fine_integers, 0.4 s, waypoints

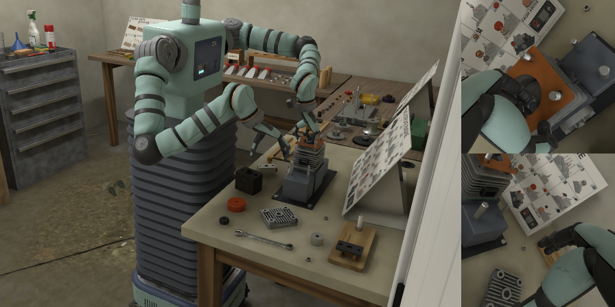R 419 -220 192, 0 0 -100, 91 42 0, 81, tips 13 -10 103, 18 89 104, 3 89 105. L 446 -1 163, -45 1 -89, -89 -10 45, 4, tips 15 -25 90, 15 -47 92, 6 -37 54. Base. Camera 817 -1274 694, -41 82 -41, 89 46 3
41945,-22023,19204,-16888,-26479,-64,8060,1309,-1005,10295,1810,8890,10433,338,8944,10515,44605,-138,16317,20637,-18795,-4983,432,1452,-2545,8979,1536,-4730,9182,580,-3745,5355,0,0,0

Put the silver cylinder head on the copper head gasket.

41975,-22057,19188,-16893,-26482,-49,8060,1314,-1029,10288,1802,8884,10438,344,8966,10511,44961,-288,15922,22208,-19845,-2275,1429,1388,-2131,9067,1389,-5745,9134,481,-3672,6149,-6,-2,0
